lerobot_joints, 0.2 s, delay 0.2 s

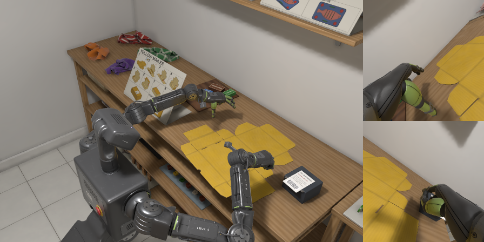R joints 75 51 -55 106 39 -81 53, 597 -263 951, 34 -5 -94, 93 -12 34, 0, tips 33 78 94, 28 107 124, 5 40 64, -10 37 59, -22 38 55. L joints 85 26 -64 58 65 -48 8, 746 146 952, 37 -14 -92, -85 35 -39, 96, tips 15 12 123, 24 -105 124, 6 -106 125, -10 -40 66, -21 -39 60. Torso joints 266. Base. Camera -325 -884 2022, 48 63 -61, 79 -61 0
{"right_j1.pos": 74.7, "right_j2.pos": 50.6, "right_j3.pos": -55.1, "right_j4.pos": 106.5, "right_j5.pos": 39.4, "right_j6.pos": -80.9, "right_j7.pos": 52.6, "right_grip.pos": 0, "right_thumb_x.pos": 32.8, "right_thumb_y.pos": 77.8, "right_thumb_z.pos": 94.3, "right_index_x.pos": 28.1, "right_index_y.pos": 106.6, "right_index_z.pos": 123.9, "right_middle_x.pos": 5.2, "right_middle_y.pos": 40.4, "right_middle_z.pos": 63.9, "right_ring_x.pos": -10.0, "right_ring_y.pos": 37.4, "right_ring_z.pos": 58.8, "right_little_x.pos": -22.3, "right_little_y.pos": 37.6, "right_little_z.pos": 54.7, "left_j1.pos": 85.2, "left_j2.pos": 25.9, "left_j3.pos": -63.9, "left_j4.pos": 58.0, "left_j5.pos": 65.4, "left_j6.pos": -47.9, "left_j7.pos": 7.8, "left_grip.pos": 100, "left_thumb_x.pos": 15.1, "left_thumb_y.pos": 12.2, "left_thumb_z.pos": 123.0, "left_index_x.pos": 23.9, "left_index_y.pos": -105.3, "left_index_z.pos": 124.4, "left_middle_x.pos": 6.1, "left_middle_y.pos": -106.1, "left_middle_z.pos": 125.3, "left_ring_x.pos": -9.9, "left_ring_y.pos": -40.3, "left_ring_z.pos": 66.4, "left_little_x.pos": -21.5, "left_little_y.pos": -38.8, "left_little_z.pos": 59.9, "t1.pos": 266.3, "forward.pos": 0.0, "left.pos": 0.0, "turn_left.pos": 0.0}

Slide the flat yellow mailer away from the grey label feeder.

{"right_j1.pos": 67.0, "right_j2.pos": 52.8, "right_j3.pos": -56.4, "right_j4.pos": 108.7, "right_j5.pos": 33.9, "right_j6.pos": -75.5, "right_j7.pos": 56.2, "right_grip.pos": 0, "right_thumb_x.pos": 32.6, "right_thumb_y.pos": 78.2, "right_thumb_z.pos": 94.7, "right_index_x.pos": 29.0, "right_index_y.pos": 111.1, "right_index_z.pos": 121.3, "right_middle_x.pos": 5.2, "right_middle_y.pos": 40.2, "right_middle_z.pos": 64.5, "right_ring_x.pos": -10.2, "right_ring_y.pos": 37.5, "right_ring_z.pos": 58.6, "right_little_x.pos": -21.9, "right_little_y.pos": 37.2, "right_little_z.pos": 54.9, "left_j1.pos": 81.5, "left_j2.pos": 26.7, "left_j3.pos": -64.4, "left_j4.pos": 61.0, "left_j5.pos": 62.2, "left_j6.pos": -45.5, "left_j7.pos": 10.8, "left_grip.pos": 87, "left_thumb_x.pos": 15.2, "left_thumb_y.pos": 1.4, "left_thumb_z.pos": 123.9, "left_index_x.pos": 23.8, "left_index_y.pos": -95.2, "left_index_z.pos": 125.4, "left_middle_x.pos": 6.0, "left_middle_y.pos": -96.9, "left_middle_z.pos": 125.3, "left_ring_x.pos": -10.0, "left_ring_y.pos": -40.5, "left_ring_z.pos": 66.3, "left_little_x.pos": -21.2, "left_little_y.pos": -38.6, "left_little_z.pos": 59.9, "t1.pos": 266.2, "forward.pos": 0.1, "left.pos": -0.2, "turn_left.pos": 0.0}
